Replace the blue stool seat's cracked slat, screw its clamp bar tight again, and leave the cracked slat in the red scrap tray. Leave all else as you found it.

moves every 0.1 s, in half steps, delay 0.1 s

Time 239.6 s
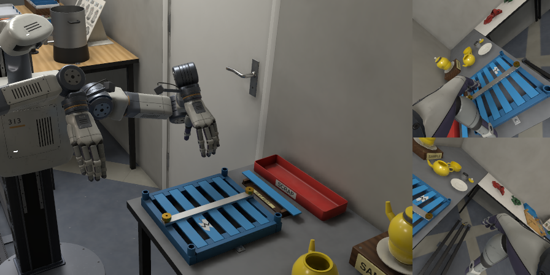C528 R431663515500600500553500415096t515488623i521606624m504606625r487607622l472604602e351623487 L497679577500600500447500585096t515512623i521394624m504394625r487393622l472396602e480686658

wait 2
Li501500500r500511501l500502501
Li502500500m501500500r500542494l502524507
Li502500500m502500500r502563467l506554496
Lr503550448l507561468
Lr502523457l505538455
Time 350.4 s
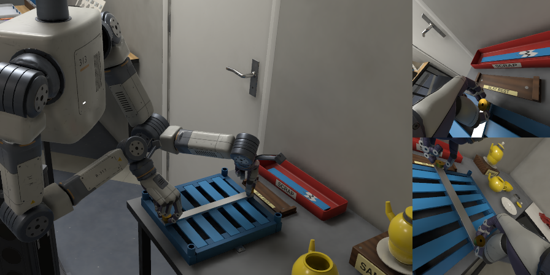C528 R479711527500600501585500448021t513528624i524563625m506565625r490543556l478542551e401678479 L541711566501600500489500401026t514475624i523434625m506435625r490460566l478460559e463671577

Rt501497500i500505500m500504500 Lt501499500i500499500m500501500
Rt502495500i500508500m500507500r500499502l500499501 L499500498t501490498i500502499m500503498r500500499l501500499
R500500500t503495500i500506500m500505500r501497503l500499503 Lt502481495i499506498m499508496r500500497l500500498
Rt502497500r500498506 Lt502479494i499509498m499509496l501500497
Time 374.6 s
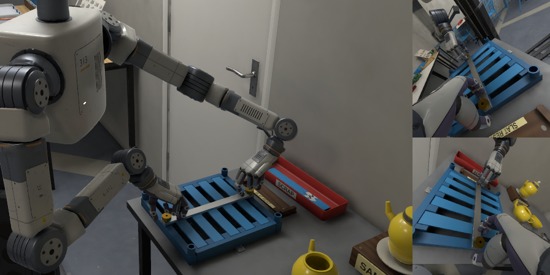C528 R479711527500600500598500519050t514514624i524579625m506579625r490540565l478540557e414677450 L541711566500600499586501551051t515486624i524420625m507420625r490460564l478460558e494639604

R500498500 Lr500500502
Rl500500501 L500498500
R500496500r500500501e507498496 L500496500r500500501
R500488500 L500488500
R500478500 L500478500
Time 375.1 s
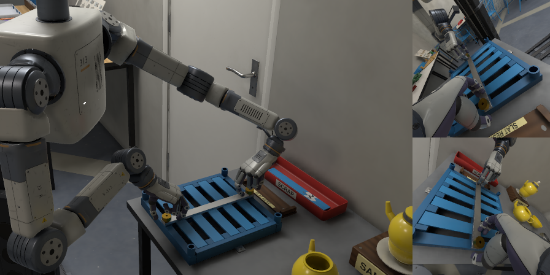C528 R479711527500600500598500519050t515514624i524579625m506579625r490540566l478540558e415677450 L541711566500600499586501551051t515486624i524420625m507420625r490460566l478460559e494639604

R500456500l501499501 L493454498e497484531
R500432500 L485430497
R500408500 L475406495
R500396500 L468396490
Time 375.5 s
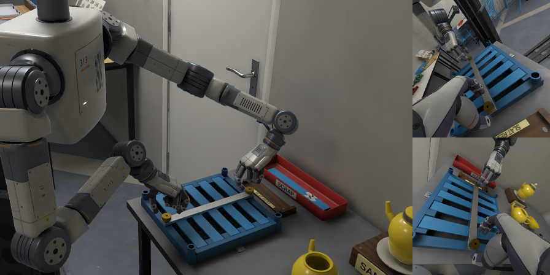C528 R479701527500600500598500519050t515514624i524579625m506579625r490540566l479539559e417678452 L540701566500600499586500551051t515486624i524420625m507420625r490460566l478460559e493636612

R500406500e537500531 L471406491
R500428500 L475430492
R500462500 L486462496
hold
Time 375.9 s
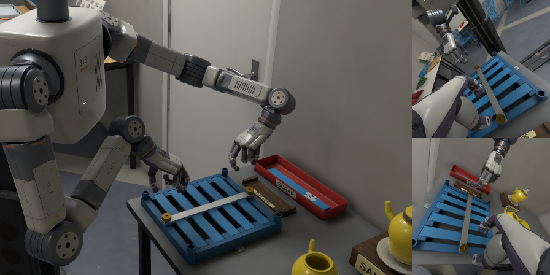C528 R479685527500600500598500519050t515514624i524579625m506579625r490540566l479539559e423678457 L534685564500600499586500551051t515486624i524420625m507420625r490460566l478460559e491633618

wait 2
R500500500
hold
R502500499
L502502499
